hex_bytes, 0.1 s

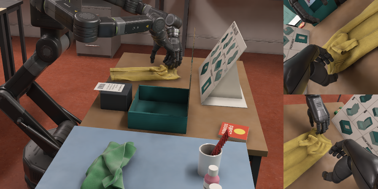R 96 582 1598, -26 96 12, 86 18 47, 55, tips 15 11 124, 21 81 125, 4 82 125, -13 83 122, -27 84 109. L 163 663 1770, 0 100 0, -1 0 100, 36, tips 15 -21 124, 21 -72 126, 4 -72 125, -12 -73 122, -27 -74 109. Base. Camera 1468, 1 43 90, 100 -3 0

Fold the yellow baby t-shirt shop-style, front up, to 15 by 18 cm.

7D883D7F48048288736D48008008008008008008008008008008008008008008008017FB8368008008009F1800800800800800800800800800800800800800800800800800800
